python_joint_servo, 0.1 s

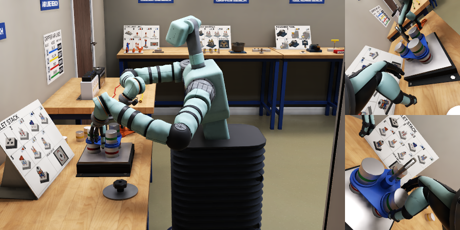R joints 96 19 -70 105 92 -125 141, 449 102 153, 0 0 -100, 100 6 0, 58, tips 13 4 104, 18 74 105, 3 75 105. L joints 30 74 -2 107 125 -91 -2, 479 334 161, 0 0 -100, -55 84 0, 58, tips 12 -4 105, 18 -74 105, 3 -74 105. Torso joints 176. Base. Camera 225 1801 707, -2 -96 -28, -100 2 0
right.servo_j([1.682, 0.324, -1.221, 1.831, 1.608, -2.183, 2.458])
right.gripper.move(0.058)
right.move_thumb(0.013, 0.004, 0.104)
right.move_index(0.018, 0.074, 0.105)
right.move_middle(0.003, 0.075, 0.105)
left.servo_j([0.519, 1.296, -0.030, 1.876, 2.174, -1.583, -0.039])
left.gripper.move(0.058)
left.move_thumb(0.012, -0.004, 0.105)
left.move_index(0.018, -0.074, 0.105)
left.move_middle(0.003, -0.074, 0.105)
torso.move(0.176)
base.move(0.000, 0.000, 0.000)

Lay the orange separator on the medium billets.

right.servo_j([1.723, 0.374, -1.187, 1.865, 1.677, -2.194, 2.444])
right.move_thumb(0.013, 0.003, 0.104)
right.move_index(0.017, 0.074, 0.105)
right.move_middle(0.003, 0.074, 0.105)
left.servo_j([0.520, 1.297, -0.030, 1.877, 2.173, -1.582, -0.038])
left.move_index(0.018, -0.075, 0.105)
left.move_middle(0.003, -0.075, 0.105)
